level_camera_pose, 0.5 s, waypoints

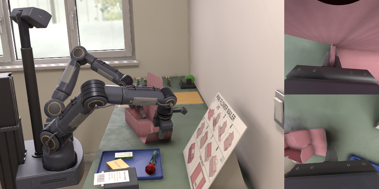R 58 555 1393, -12 91 40, 26 42 -87, 0. L -24 578 1788, 39 91 13, 29 1 -96, 9. Base. Camera 602, -1 25 97, 100 5 0
R515639598488591540526542413000 L494645697539591513529501404009 B500500500

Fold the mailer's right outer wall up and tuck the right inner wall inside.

R510626614491595530527531409040 L494645696539591512529500404006
